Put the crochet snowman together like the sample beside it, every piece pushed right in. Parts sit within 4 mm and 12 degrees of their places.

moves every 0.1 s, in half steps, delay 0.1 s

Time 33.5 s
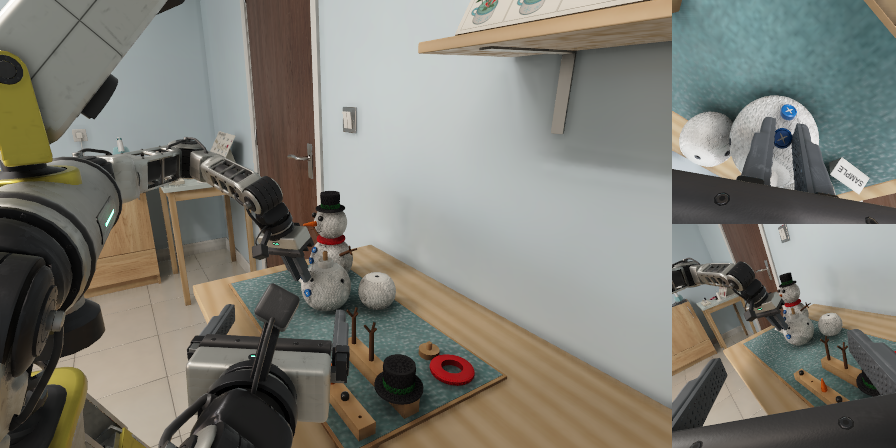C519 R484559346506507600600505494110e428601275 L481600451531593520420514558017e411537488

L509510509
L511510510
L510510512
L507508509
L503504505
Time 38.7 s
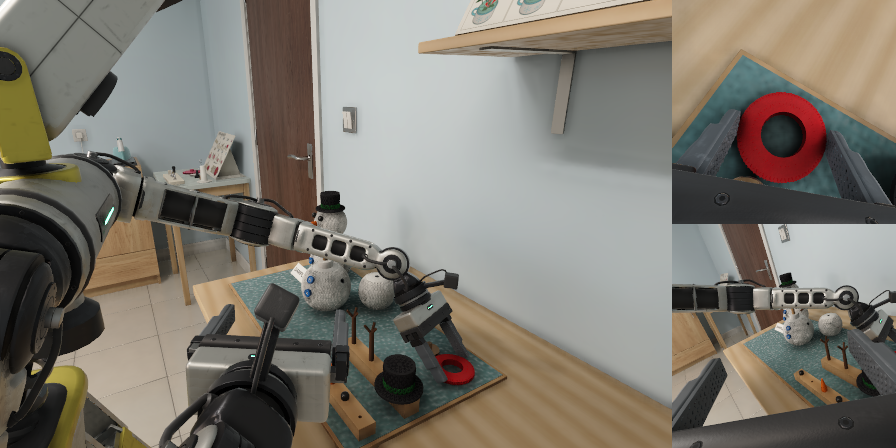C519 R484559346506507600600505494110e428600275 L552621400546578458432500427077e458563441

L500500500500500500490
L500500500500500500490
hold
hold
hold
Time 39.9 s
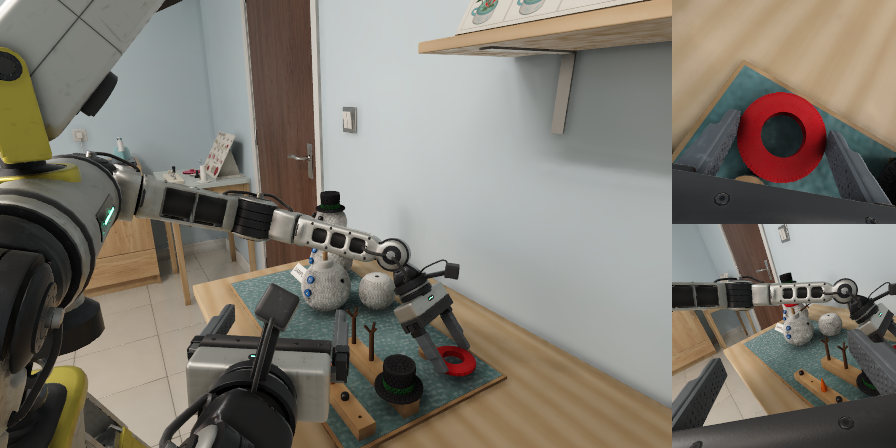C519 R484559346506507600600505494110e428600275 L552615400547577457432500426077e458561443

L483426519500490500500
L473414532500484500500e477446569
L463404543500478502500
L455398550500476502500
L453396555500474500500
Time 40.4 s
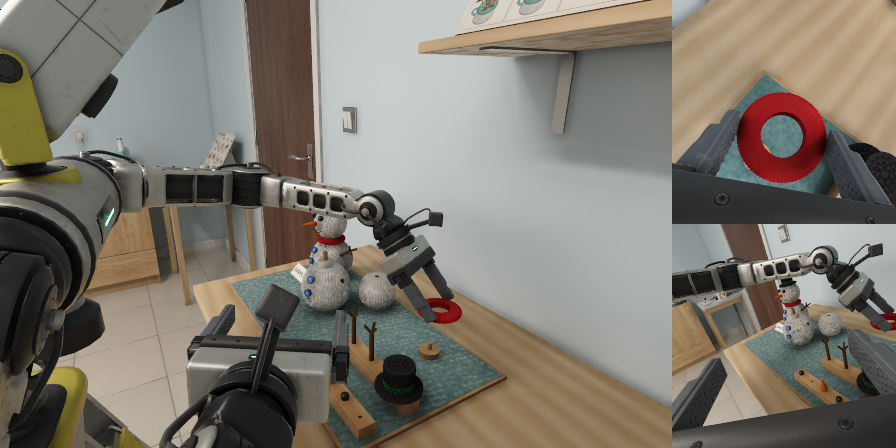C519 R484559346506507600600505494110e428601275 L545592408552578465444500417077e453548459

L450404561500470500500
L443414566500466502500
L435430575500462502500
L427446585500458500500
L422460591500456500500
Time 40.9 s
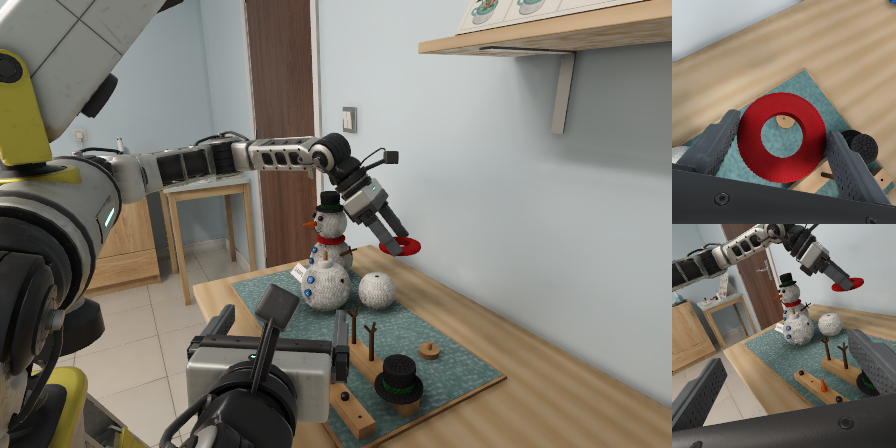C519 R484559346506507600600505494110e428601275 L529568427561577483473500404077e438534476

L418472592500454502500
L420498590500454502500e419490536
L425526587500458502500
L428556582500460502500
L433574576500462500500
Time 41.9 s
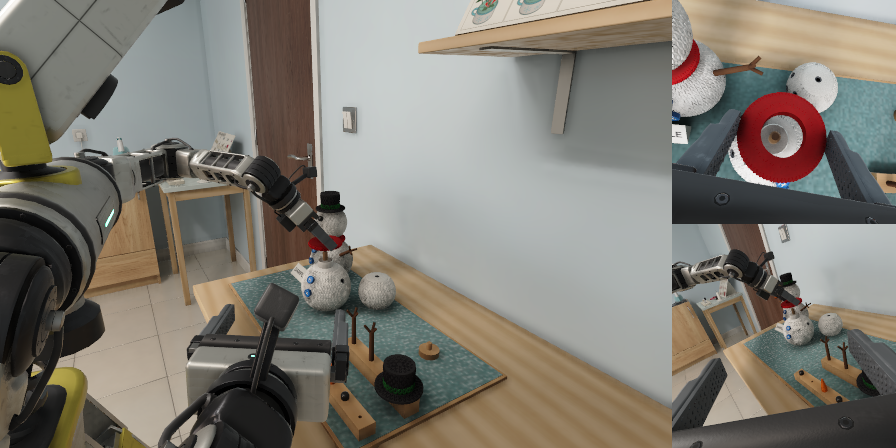C519 R484559346506507600600505494110e428601275 L494583465559577524538500407077e401538490

hold
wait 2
L500500500
L500504500
L502512500500502502500
L504522501
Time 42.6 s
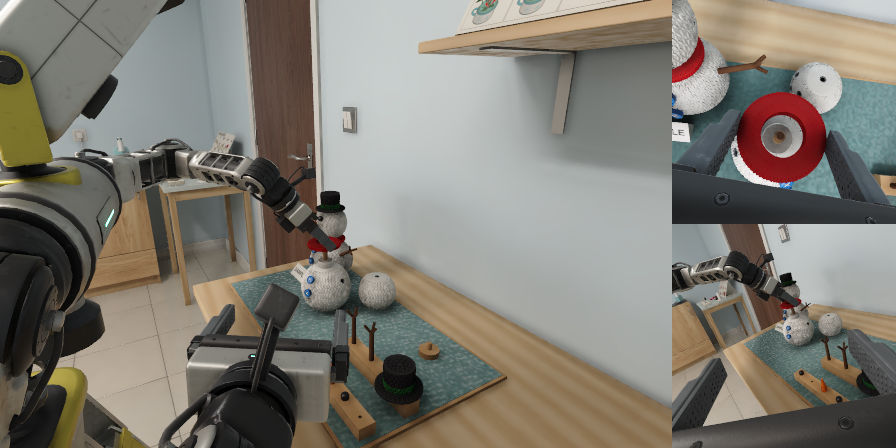C519 R484559346506507600600505494110e428601275 L494583465559577524538500408077e400538490

L502532500
L500534500
L500528500
L500522500
L500516500e498498502
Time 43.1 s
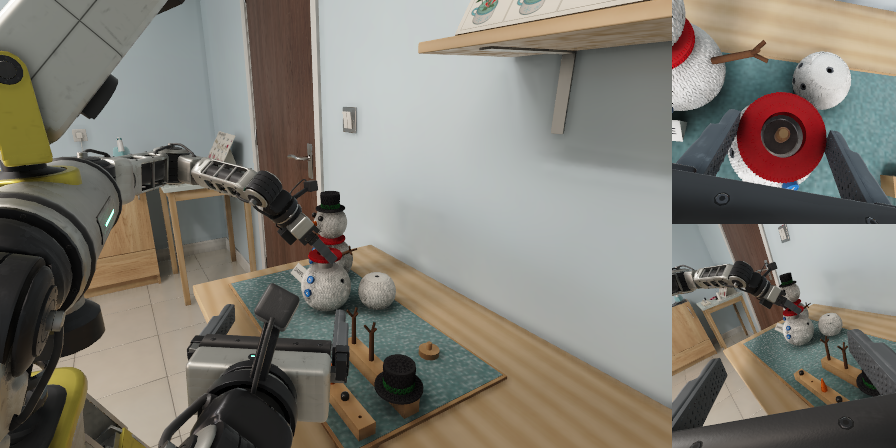C519 R484559346506507600600505494110e428601275 L494591466558578524538500407077e401540490

L500516500
L500516500
L500514500
L500506500
hold
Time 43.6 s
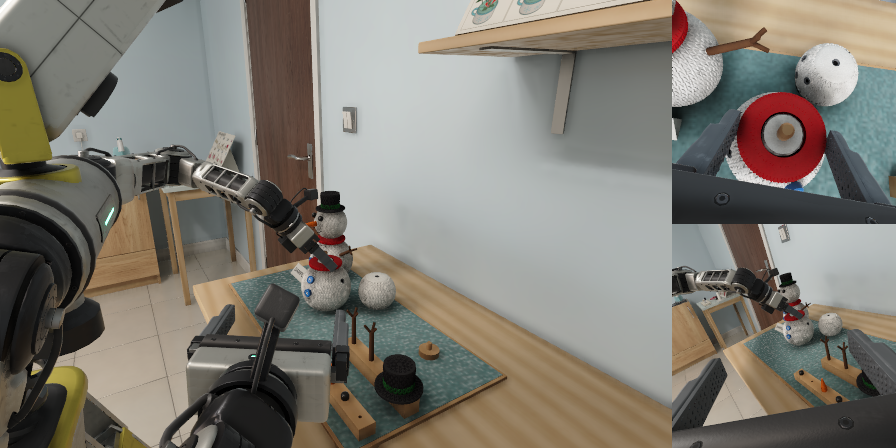C519 R484559346506507600600505494110e428601275 L494595466558578524538500407077e401541490

L500502500
hold
hold
L500502500500500500515
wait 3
L498496500
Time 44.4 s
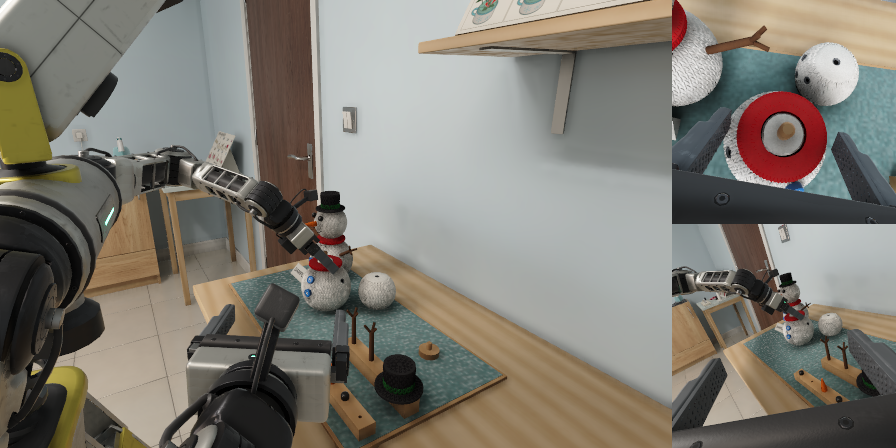C519 R484559346506507600600505494110e428601275 L494596465558578524538500407092e401541490

L496488497
L492474497
L488462496
L494454497498500502500
L514452500497500506500
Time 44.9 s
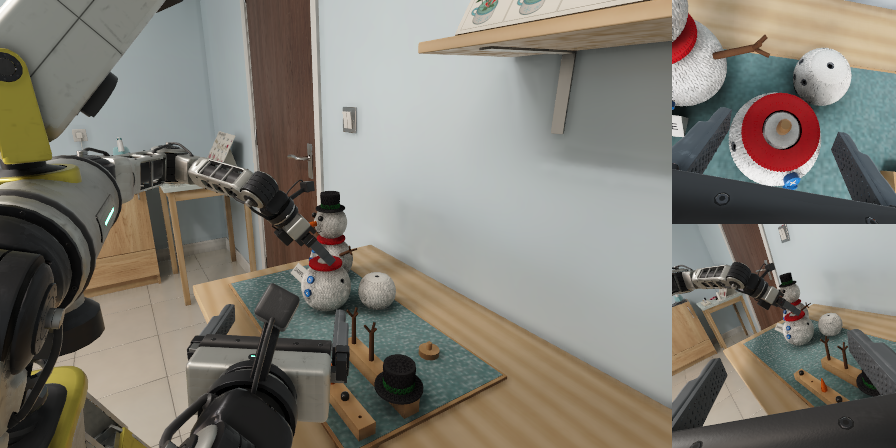C519 R484559346506507600600505494110e428601275 L492589465558578524538500407092e400540490

L543452507496498510518
Re500502500 L575454514493496515500e577474486
L593464515491496521500e603472474
L599480514490496525500
L592502507487496528500
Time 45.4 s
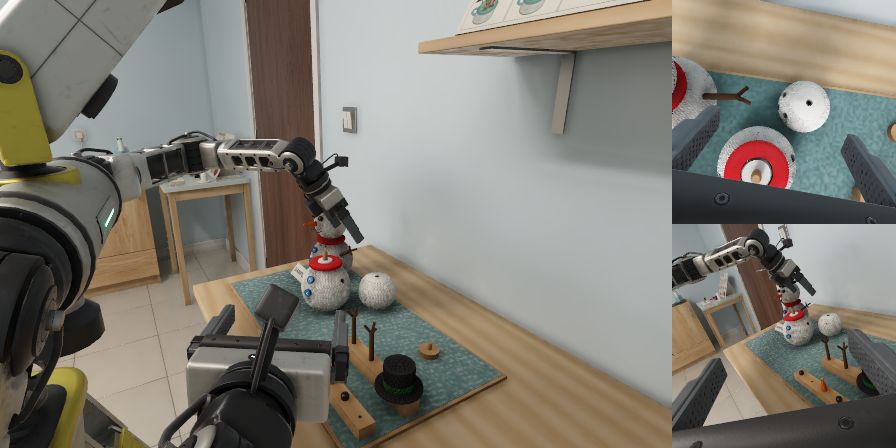C519 R484559346506507600600505494110e428601275 L510578468546587520540499408110e415534487

L575532498485494532500
L555560489484494534500
L528582480487494532500
L504588476490496527500
L491574480491496519500
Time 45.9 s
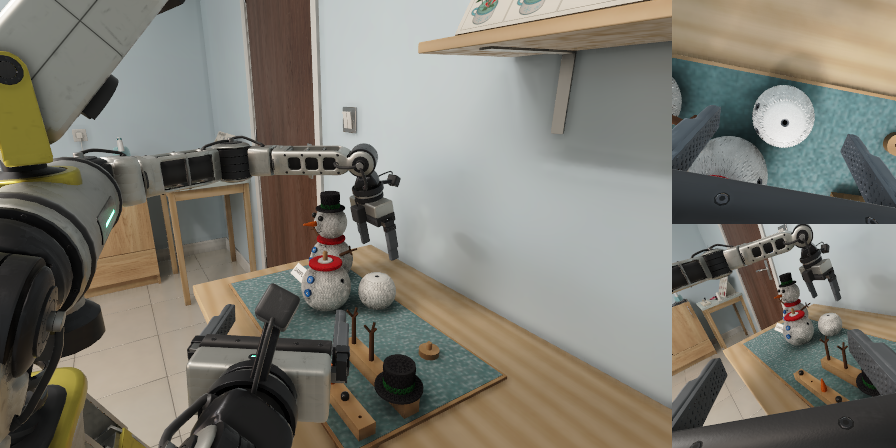C519 R484559346506507600600505494110e428601275 L525594464514599507545500411110e445538469

L492548489494498511500
L495522495
hold
hold
hold
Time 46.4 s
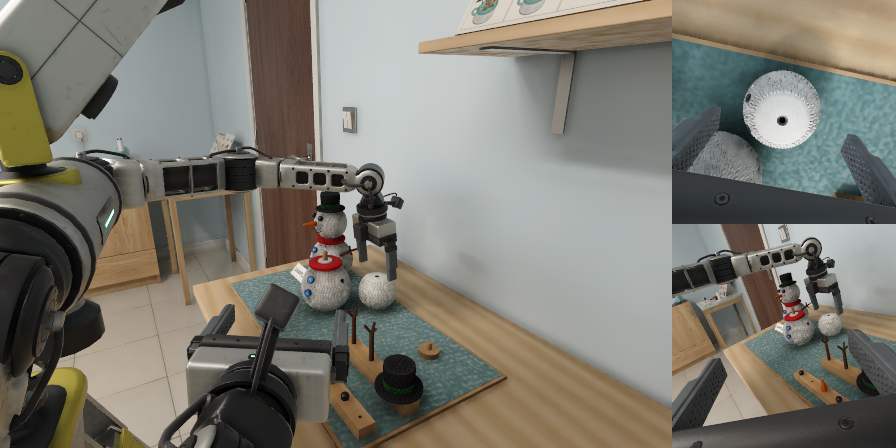C519 R484559346506507600600505494110e428601275 L524600463509599504546500411110e447541468

L502514500
L502532502
L501550504
L503562505502498498500
L504560503
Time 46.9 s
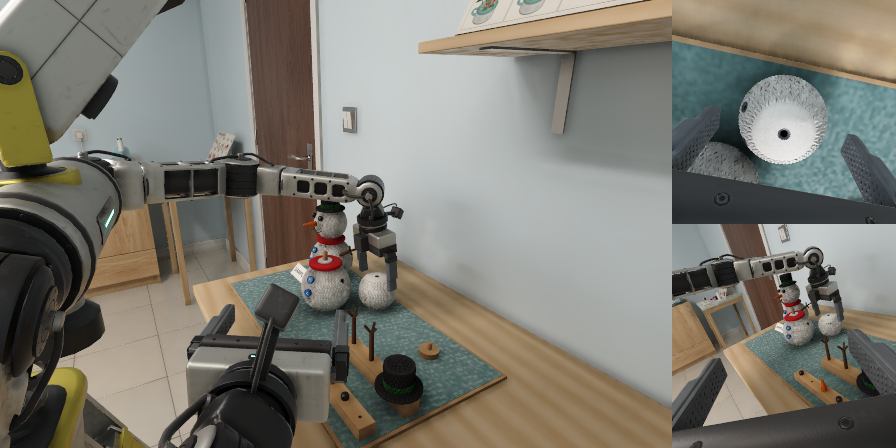C519 R484559346506507600600505494110e428601275 L524608463509599505546500411110e447544467

L502548502
L502532502
L500516502
L500506500
hold
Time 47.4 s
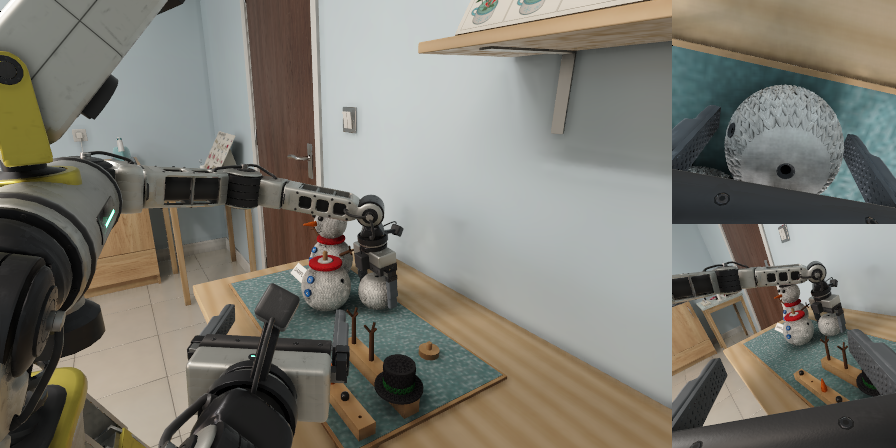C519 R484559346506507600600505494110e428601275 L524618464510599505546500411110e448550465

hold
L500500500500500500460
L500500500500500500460
L500500500500500500460
L500500500500500500490
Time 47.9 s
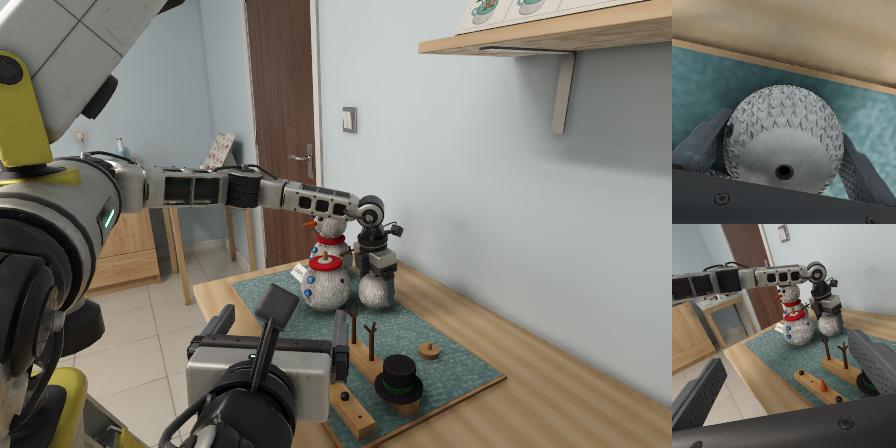C519 R484559346506507600600505494110e428601275 L525618464510599505546500411088e448550465

L500500500500500500490
L500500500500500500490
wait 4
L500490500
L500478500
L500462500
L500448500500498500500
L506432503500488500500
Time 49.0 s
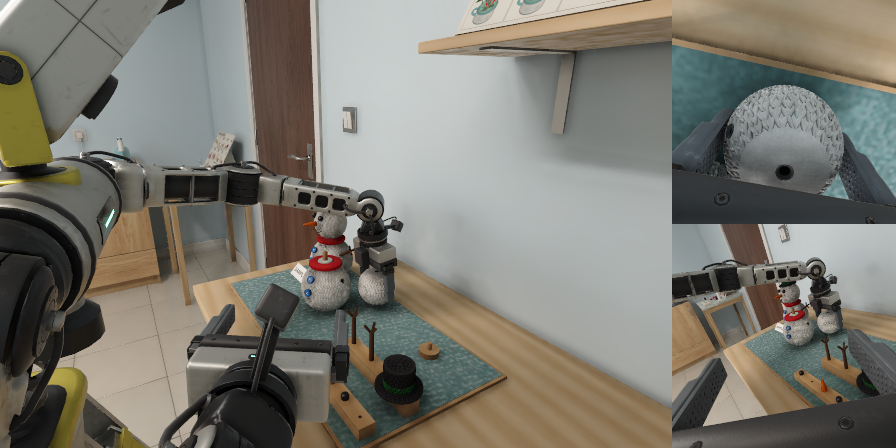C519 R484559346506507600600505494110e428601275 L525614464510599505546500411088e448547466

L513420506500472500500
L520406511500452502500
L524400514500436502500
L515408510500424500500
L499422506502420500500
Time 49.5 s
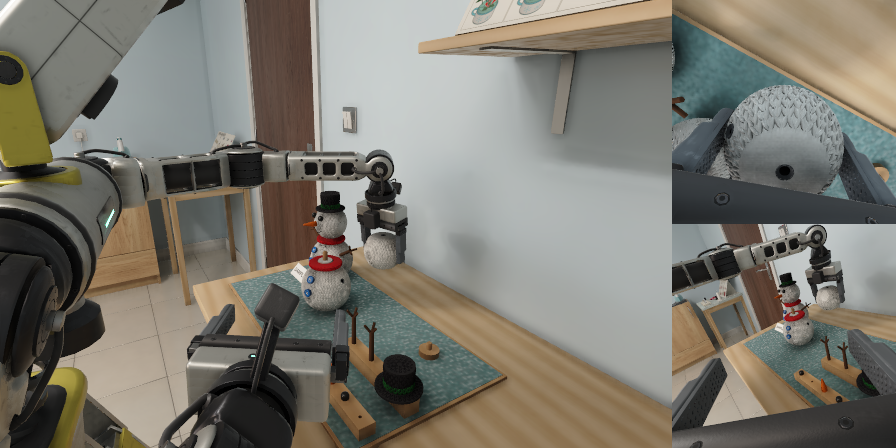C519 R484559346506507600600505494110e428601275 L529590466507599508574500433088e452536462

L482440499502418500500
L467456493500416500500
L449476488500418500500
L434492481500418500500
L419512475500420500500e446502558
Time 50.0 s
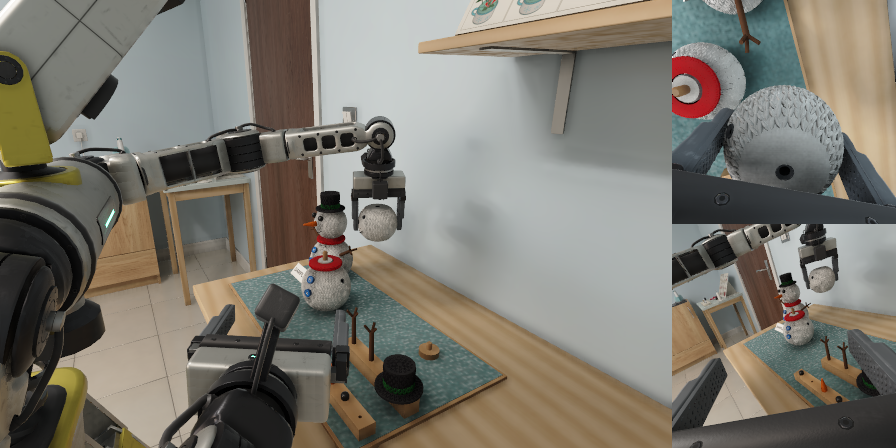C519 R484559346506507600600505494110e428601275 L522575465500599512600500506088e451529463

L411526471500428502500
L423528475498444502500
L446520481498462502500
L473510490500480502500
hold
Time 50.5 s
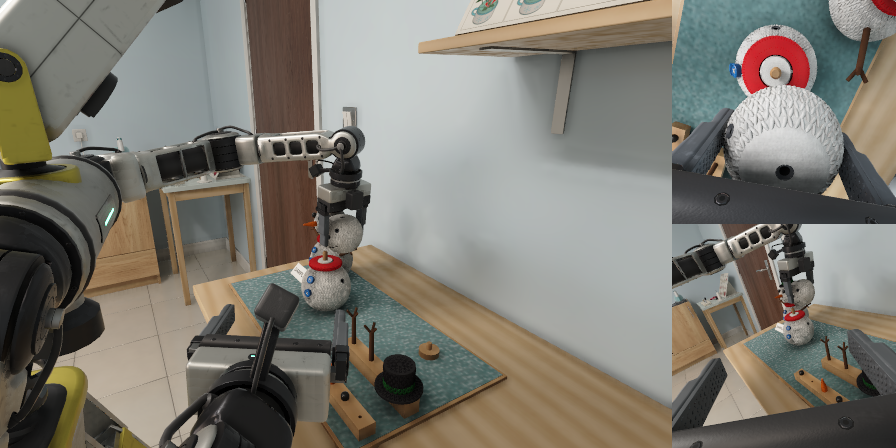C519 R484559346506507600600505494110e428601275 L502580459494599509580499561088e437531476

hold
L500502500
L498500502
L488498512
L476498524498498500500
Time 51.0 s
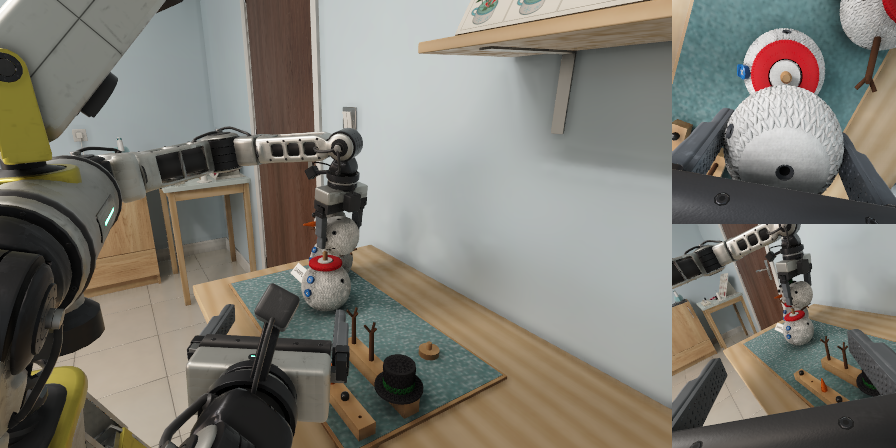C519 R484559346506507600600505494110e428601275 L501580458493599509578500563088e437531476

L467500531
L464502533
L474508522
L488514510
L498516502
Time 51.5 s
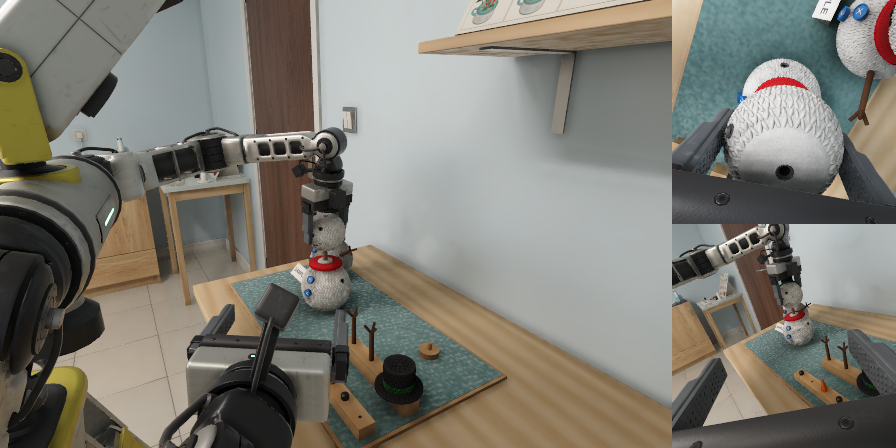C519 R484559346506507600600505494110e428601275 L493581466493599508577500563088e428532482

L500516500
L500516500
L500516500
L500518500
L500518500
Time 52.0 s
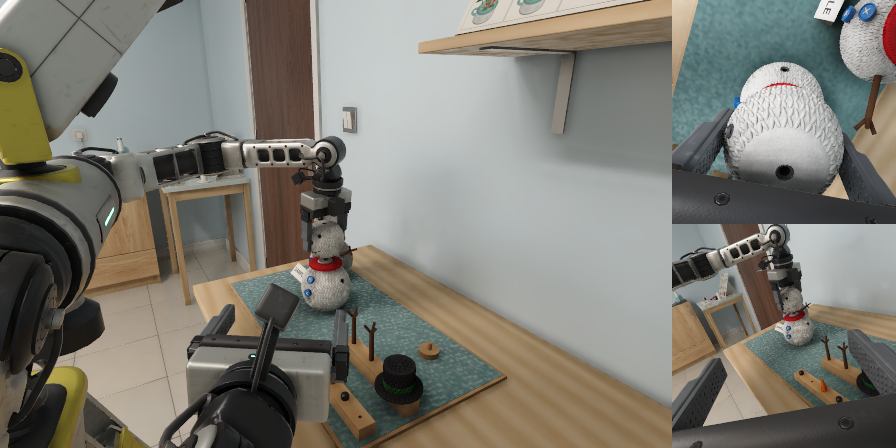C519 R484559346506507600600505494110e428601275 L493585466493599509577500563088e428534482

L500514500
L500510500
hold
hold
hold
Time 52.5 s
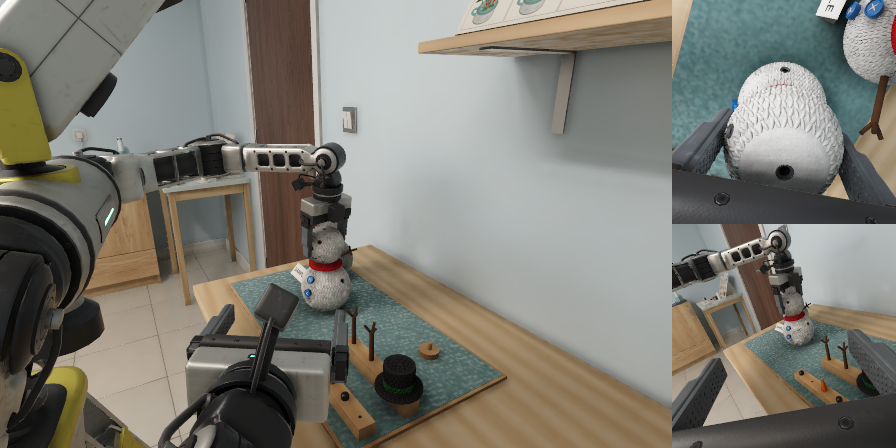C519 R484559346506507600600505494110e428601275 L493588466493599509577500563088e428535482

L500504500500500500522
hold
hold
hold
L500492500
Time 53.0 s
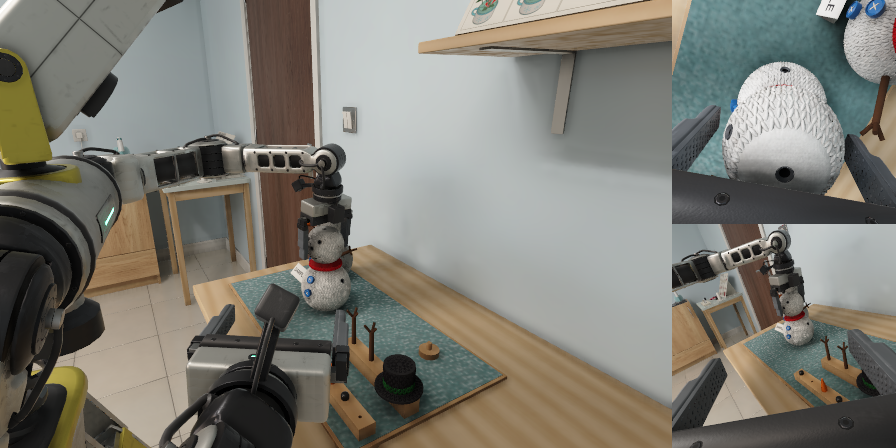C519 R484559346506507600600505494110e428601275 L493589466493599509577500563110e428536482

L502480500
L502460498
L503440496
L501436492502506500500
L501444484504518499500
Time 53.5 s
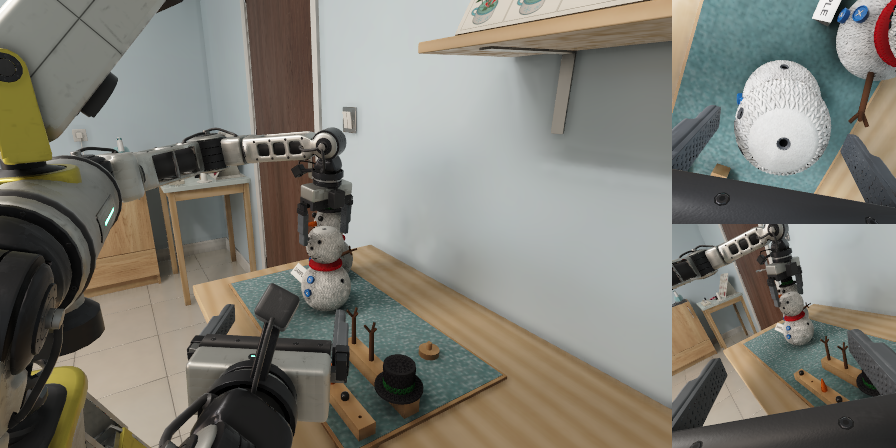C519 R484559346506507600600505494110e428601275 L493579465493599509578500563110e428532482

L499464471507538495460
L494488461509558491460
L494504452512570490460
L493514446514576490460e491500505
L493518444516578490463e491500505
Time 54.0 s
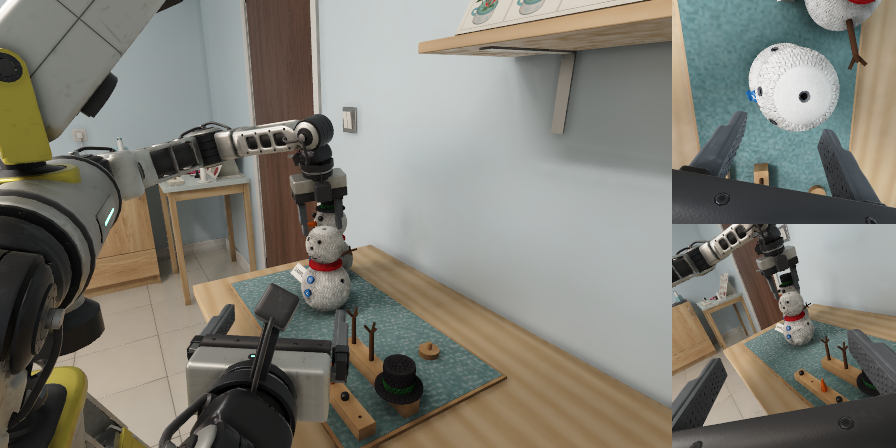C519 R484559346506507600600505494110e428601275 L492573455507598518598490518051e427529482

L493518442516580490500e493502503
L493516440514580490500e493504503
L493516440514580490500
L492516438514580490500
L492518438514580490500
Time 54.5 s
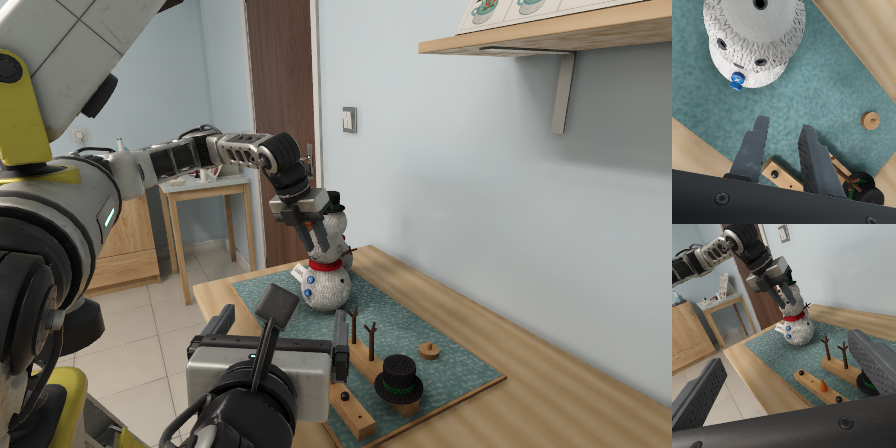C519 R484559346506507600600505494110e428601275 L490578439532593518580484443028e425530483

L492524438514580490500
L492536436514580490500e498512502
L490554436514580490500
L489576433514582490500
L490584440514576490500
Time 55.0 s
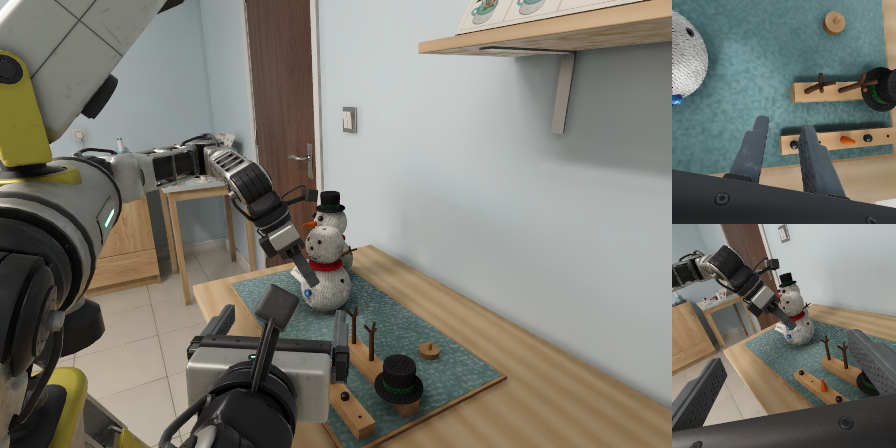C519 R484559346506507600600505494110e428601275 L488589421548588499515491402028e425534483

L490578448511564492500
L492560462507546493500e505526497
L496536477505528497500e504512499
L498518489502512498500e502506500
hold
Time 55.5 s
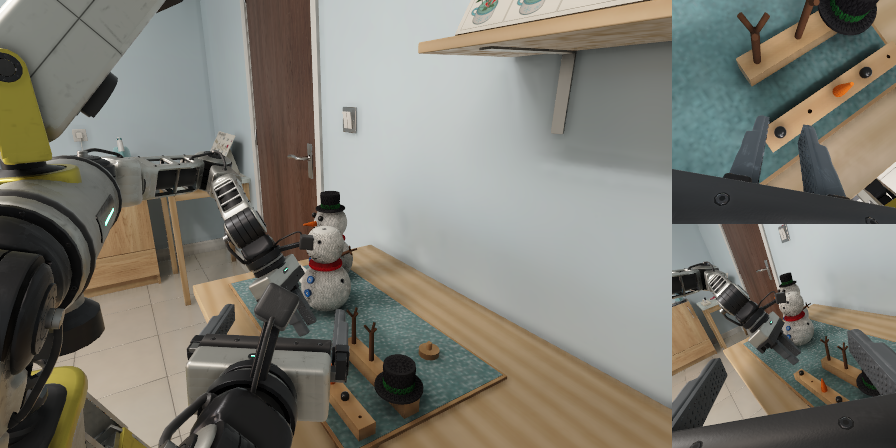C519 R484559346506507600600505494110e428601275 L486605410549586484468500405028e427544482

L498500500500500500500
hold
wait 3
L502500502
hold
hold
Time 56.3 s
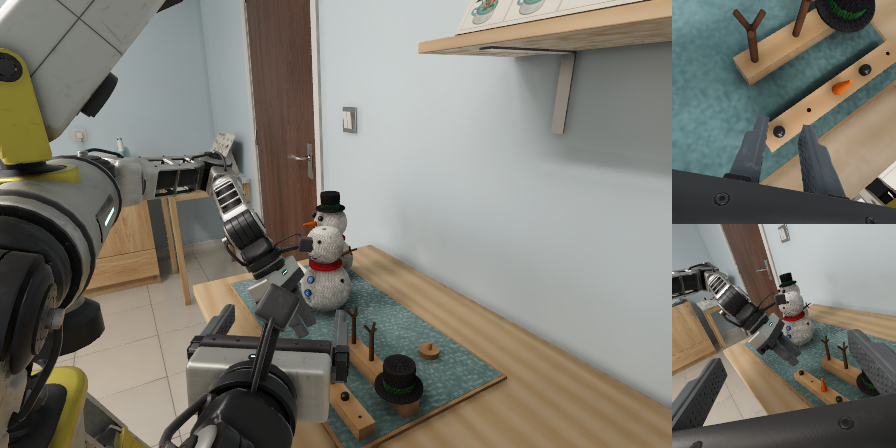C519 R484559346506507600600505494110e428601275 L486605410549586484468500405028e427544482

hold
L502512498
L505528497
L507540497
L507544497500502500500
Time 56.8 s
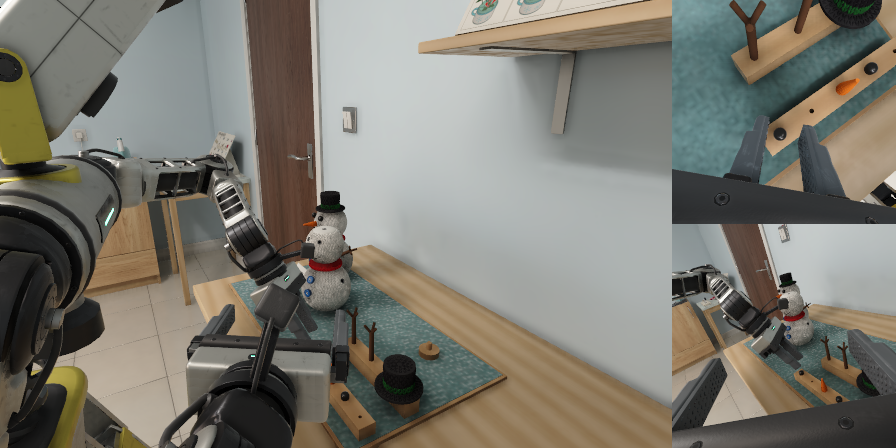C519 R484559346506507600600505494110e428601275 L486609409549586484468500405028e428545481

L504536499
L502522500
L500510500
hold
hold
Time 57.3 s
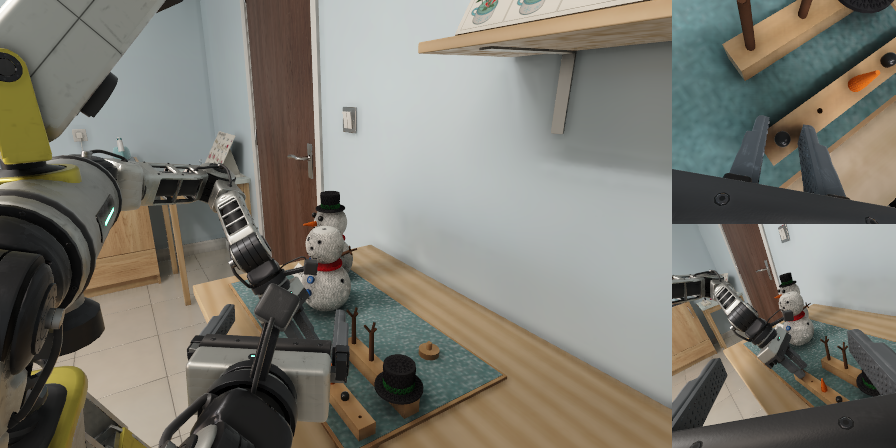C519 R484559346506507600600505494110e428601275 L487616409549586483468500405028e428550480

L500500500500500500472
hold
hold
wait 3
L500488500
L500476500e504478503
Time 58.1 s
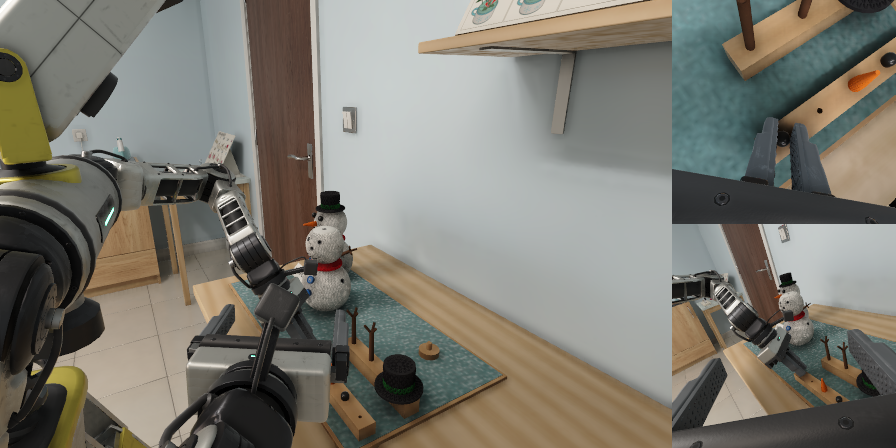C519 R484559346506507600600505494110e428601275 L487616409549586483468500405013e428550480

L502462500
L500448502
L500434514510506502500
L499424530524514504500
L498416550540522504500
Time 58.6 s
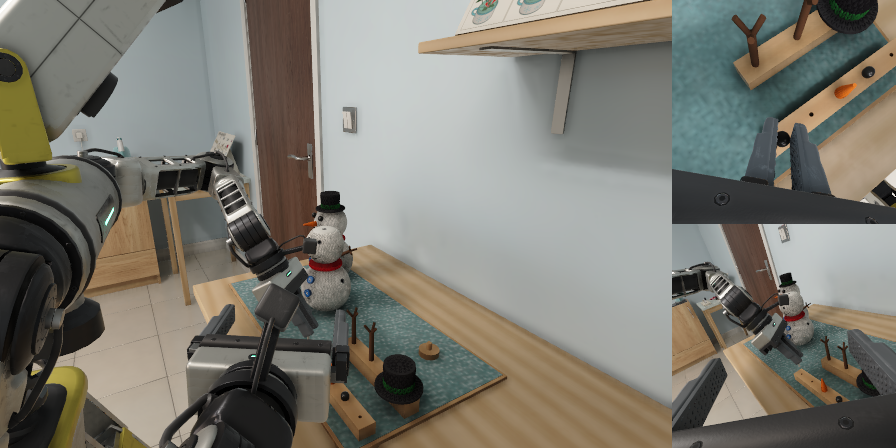C519 R484559346506507600600505494110e428601275 L487604411549586485466503406013e428542482

L497408568552530504500e489414502
L497400579560536506500
L498400585566538505500
L500412589568540505500
L500430589568538507500
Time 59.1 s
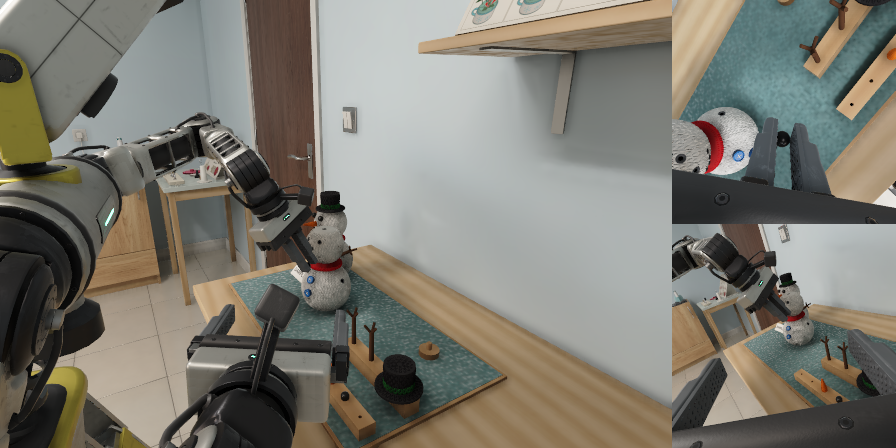C519 R484559346506507600600505494110e428601275 L487578429546588515441543432013e424521482

L501464583564536506500e478472500
L503494571556532503500
L502508549540522502500
L499512528524512502500
L500508514512506500500
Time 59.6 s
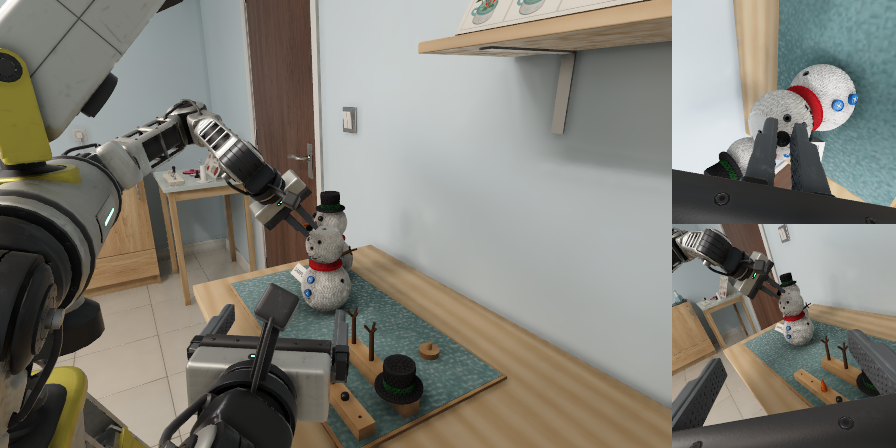C519 R484559346506507600600505494110e428601275 L487570449551573545424563483013e418515483

hold
hold
hold
hold
L505506495
L508514489
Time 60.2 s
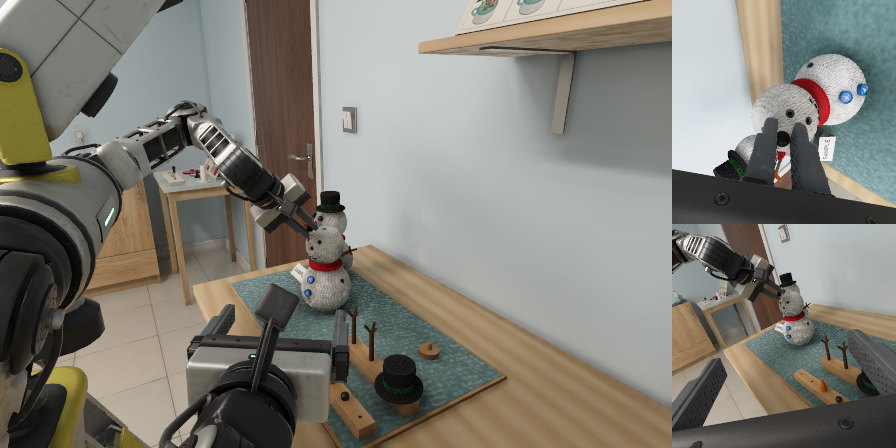C519 R484559346506507600600505494110e428601275 L487571451553571547424564489013e418516483

L512520486
L515522484
L511520494
L508516503
L504512511498500500500
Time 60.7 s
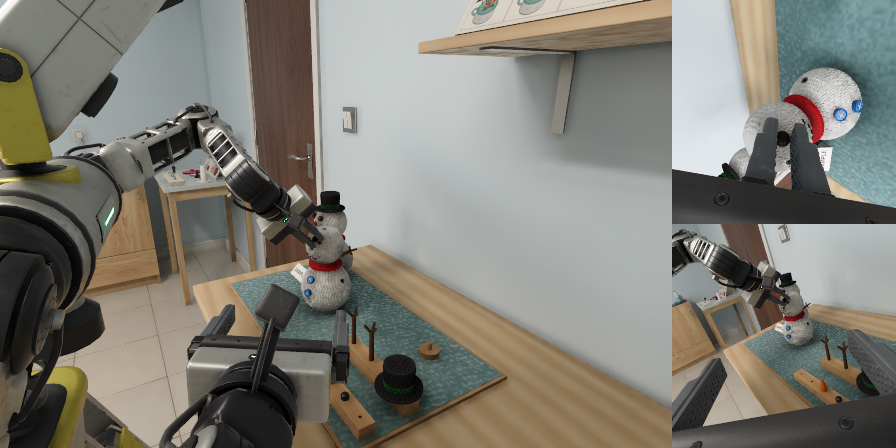C519 R484559346506507600600505494110e428601275 L490576448552571547424564489013e424517481

L504508513
L504506513
L504508513500502500500
L502510514500504500500
L502510514500506500500
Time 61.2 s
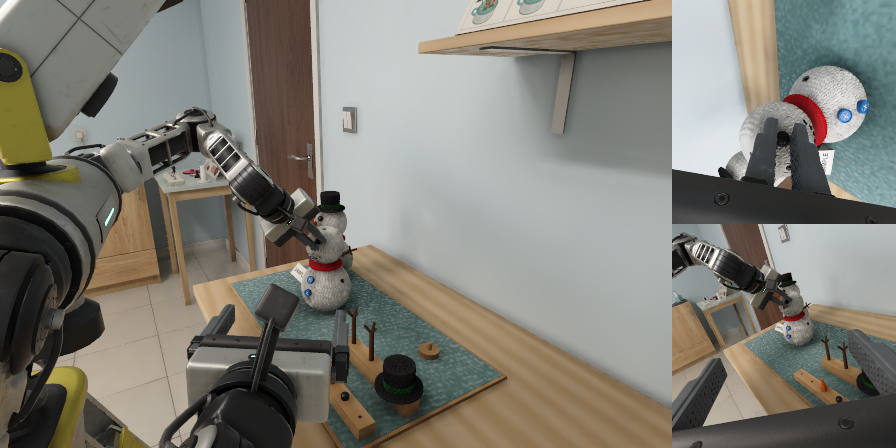C519 R484559346506507600600505494110e428601275 L491579451553571546424564489013e422519483

L500506510
L499504506500502500500
hold
hold
L500502502500500502515
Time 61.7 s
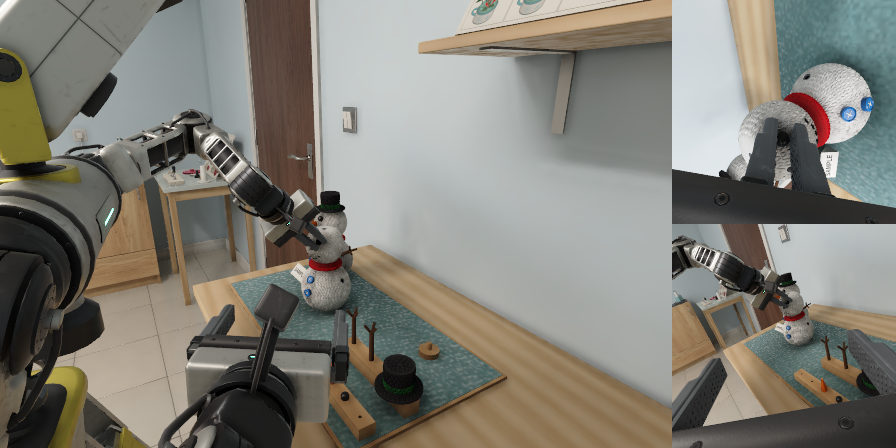C519 R484559346506507600600505494110e428601275 L491580453555571545424564491013e419521484

hold
hold
hold
L498498498
L497494493
L492488485
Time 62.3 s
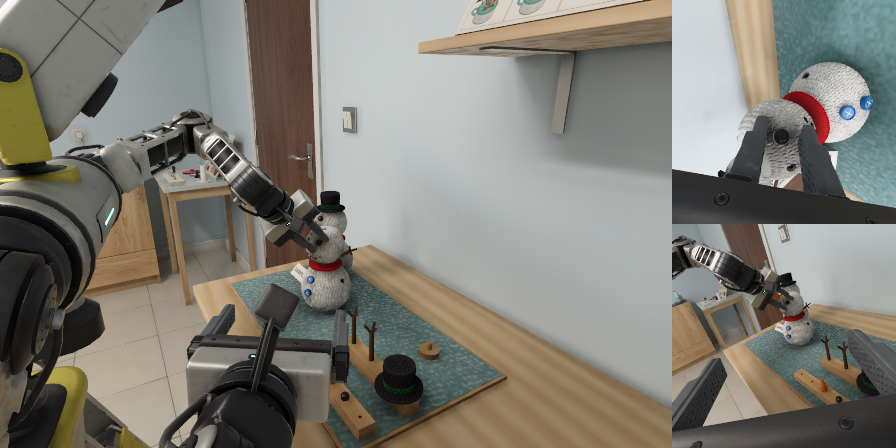C519 R484559346506507600600505494110e428601275 L491580453554571545423564491028e419521484

L487482478
L489480466494498501500
L494484448483496503500e523480483
L504494424471494505500e536482479
L516506399456492507500e549496473
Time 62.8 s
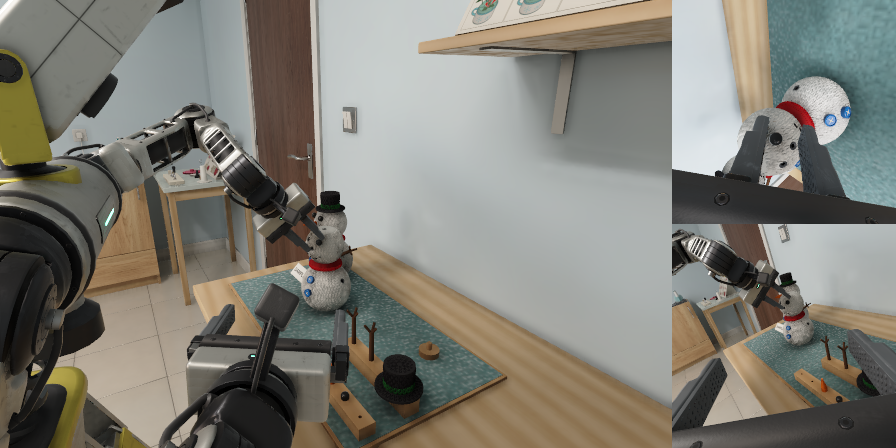C519 R484559346506507600600505494110e428601275 L489575443552576539423561484028e422517482

L523520382446490509500e557512471
L524534374442488511500e559528471
L524548374442488511500e554544476
L526558379442490511500e548556477
L525566384444490509500
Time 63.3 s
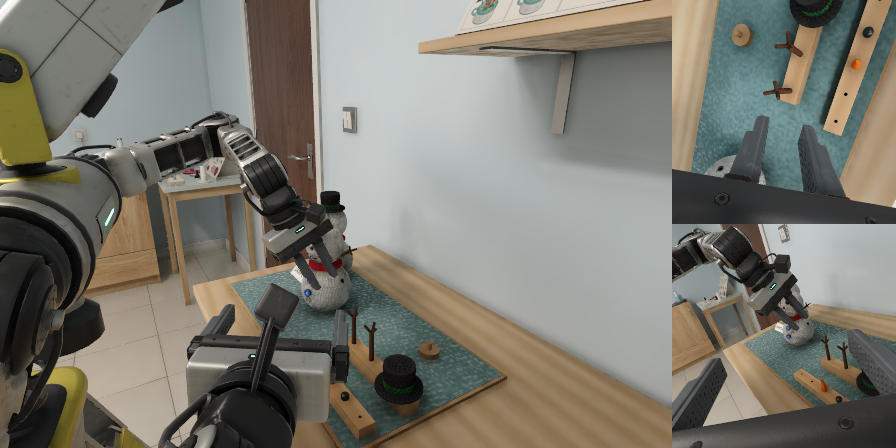C519 R484559346506507600600505494110e428601275 L495584410542591500421536450028e438522474

L524574390446490509500
L522574402452492508500
L519566420461492506500
L513550443471494503500
L507530467484498501500
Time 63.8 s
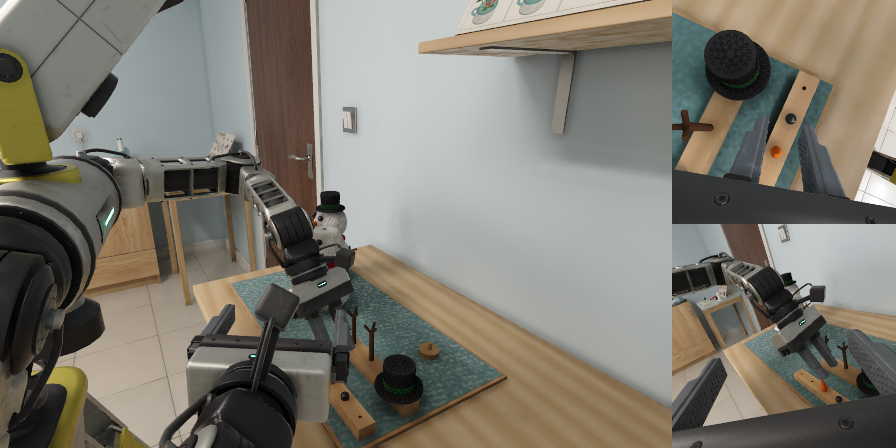C519 R484559346506507600600505494110e428601275 L501602383536586464425503434028e448542467

L504514487492498499500
L501506496
hold
hold
hold
L502514498
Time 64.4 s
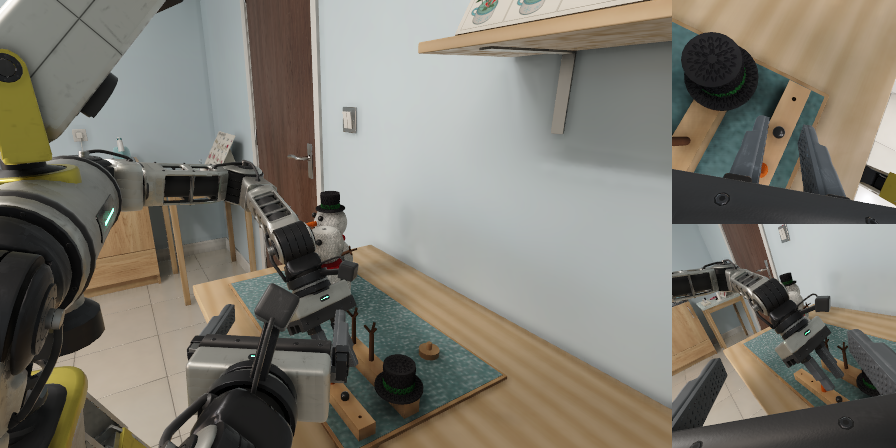C519 R484559346506507600600505494110e428601275 L501605380536584459426500433028e448547465

L505528495500502500500e505508493
L505540495502502500500
L505544495
L503538496
L502524498
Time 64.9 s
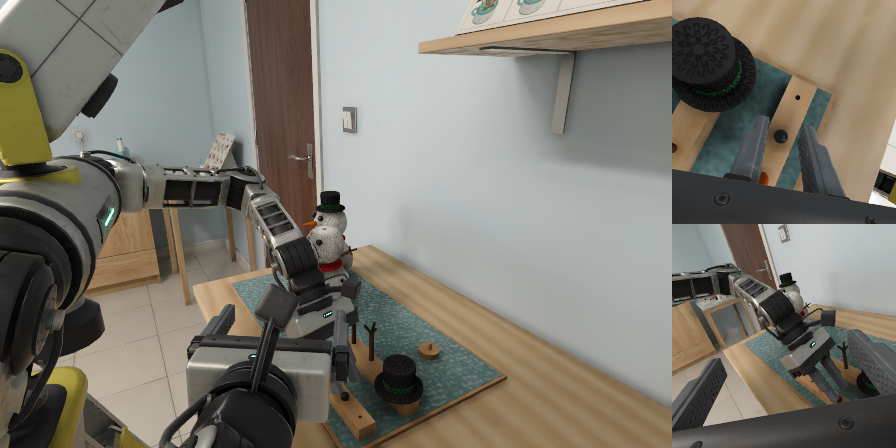C519 R484559346506507600600505494110e428601275 L502613379536584460425500434028e449551463

hold
L500502500
L500500500500500500472
hold
hold
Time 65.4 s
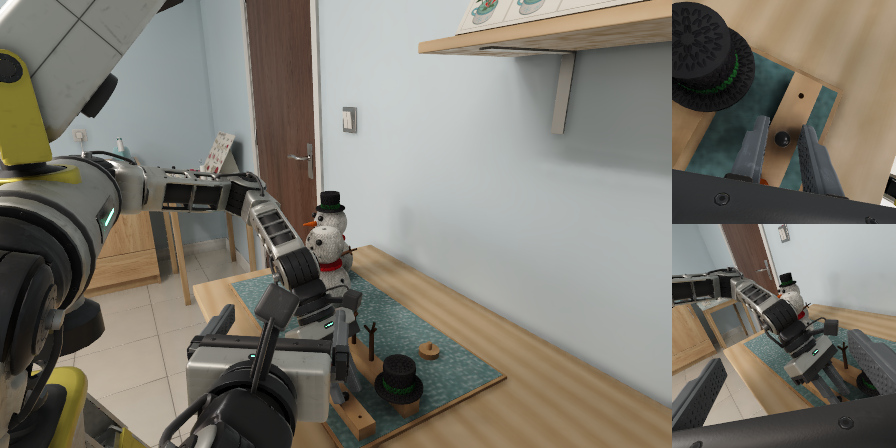C519 R484559346506507600600505494110e428601275 L503616379536584460425500434014e449553462

hold
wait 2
L500490500
L500476500
L500460500
L499448504500502500500
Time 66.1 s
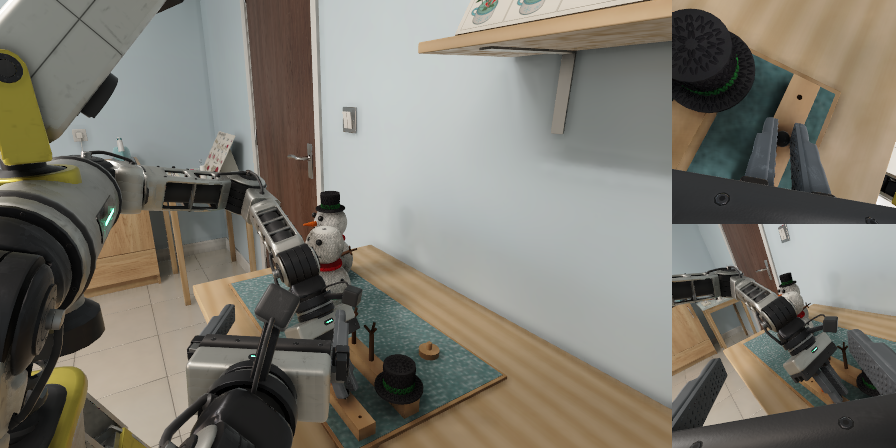C519 R484559346506507600600505494110e428601275 L503614379536584460425500434013e450552463

L493442515508512499500
L489438533516524501500
L481438558526540500500
L473438579537554498500
L469438590543564499500
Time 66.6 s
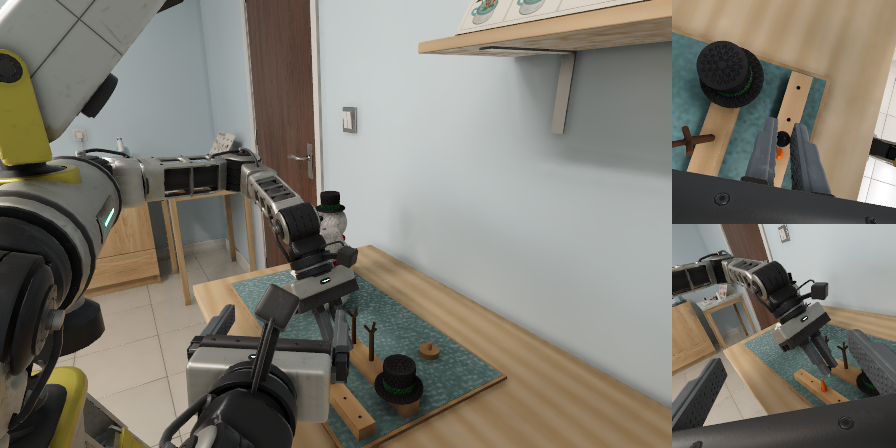C519 R484559346506507600600505494110e428601275 L500598386530589464415508449013e447539467

L468440596547568499500e468432523
L468440600547568499500
L469438602549568500500
L471436605549570500500
L473436603549570500500
